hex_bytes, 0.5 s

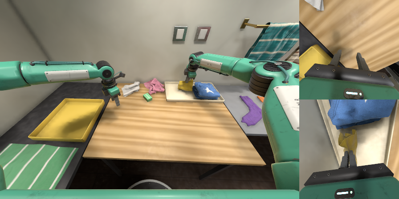R 303 447 693, 1 97 24, -4 24 -97, 4. L -210 430 438, 0 100 1, 66 1 -75, 50. Base. Head 0 43. Camera 1334, 0 69 73, 100 0 0

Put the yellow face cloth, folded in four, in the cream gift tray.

7FE9A78748C68037F7FD08008008008008008008C8800800800800800
